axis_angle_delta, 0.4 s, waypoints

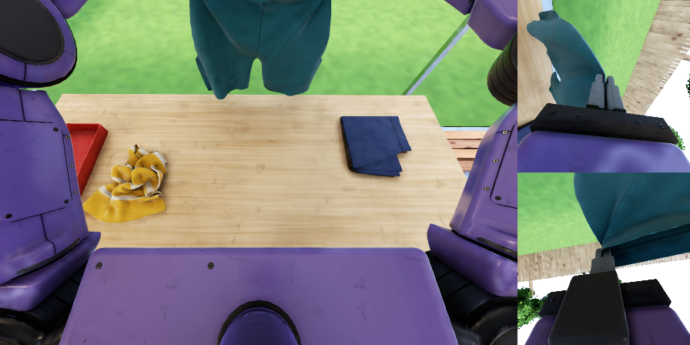R 786 -194 498, 78 -2 -62, 2 100 0, 2. L 793 160 498, 78 -1 -63, 63 -2 78, 7. Base. Head 0 64. Camera 119 0 732, 43 0 -90, 0 -100 0

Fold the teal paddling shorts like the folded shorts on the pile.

right position: -0.5 -0.2 0.4; rotation: -0.19 -0.55 -0.81 0.6; gripper: 0.0
left position: -0.6 0.2 0.4; rotation: -0.38 -0.87 0.33 0.4; gripper: 0.6
base: -0.1 0.0 0.0
head: 0.0 -0.1
